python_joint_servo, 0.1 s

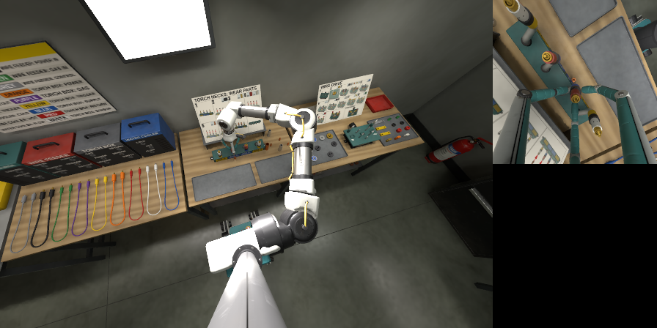R joints 105 29 -117 83 -75 74 113, 563 -91 145, -2 -2 -100, -44 90 -1, 32, tips 0 -22 199, 19 11 199, -19 11 199. Torso joints 399. Base. Camera 48 -24 1081, 38 -12 -92, -30 -95 0
arm.servo_j([1.831, 0.502, -2.040, 1.451, -1.306, 1.291, 1.972])
arm.gripper.move(0.032)
arm.move_thumb(0.000, -0.022, 0.199)
arm.move_index(0.019, 0.011, 0.199)
arm.move_middle(-0.019, 0.011, 0.199)
torso.move(0.399)
base.move(0.000, 0.000, 0.000)

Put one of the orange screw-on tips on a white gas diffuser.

arm.servo_j([1.854, 0.510, -2.030, 1.465, -1.299, 1.313, 1.955])
arm.move_thumb(0.000, -0.023, 0.199)
arm.move_index(0.020, 0.011, 0.199)
arm.move_middle(-0.020, 0.011, 0.199)
